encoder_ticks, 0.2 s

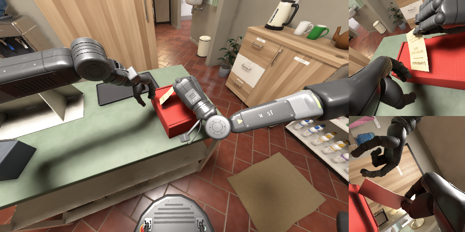R joints 116 35 -124 128 -32 -69 95, 544 -15 170, 92 21 -34, 16 59 79, 0, tips 15 41 123, 17 50 125, 6 45 63, -10 43 56, -22 42 50. L joints 115 48 -94 112 83 -60 41, 513 106 123, -5 -9 -99, -86 50 0, 31, tips 15 -24 124, 24 -70 125, 6 -70 125, -10 -40 66, -21 -39 60. Torso joints 170. Base. Head 0 40. Camera 169 0 443, 63 -1 -78, -1 -100 0
3371,2445,633,3502,1680,1265,3126,0,15,41,123,17,50,125,6,45,63,-10,43,56,-22,42,50,3359,2591,981,3327,2994,1368,2516,31,15,-24,124,24,-70,125,6,-70,125,-10,-40,66,-21,-39,60,170,0,0,2048,2043,2507

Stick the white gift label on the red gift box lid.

3299,2495,636,3501,1599,1274,3149,1,23,59,116,21,32,117,6,45,63,-10,44,56,-22,42,50,3368,2552,963,3331,2973,1376,2567,31,15,-24,124,24,-70,125,6,-70,125,-10,-40,67,-21,-39,60,170,0,0,2048,2042,2507
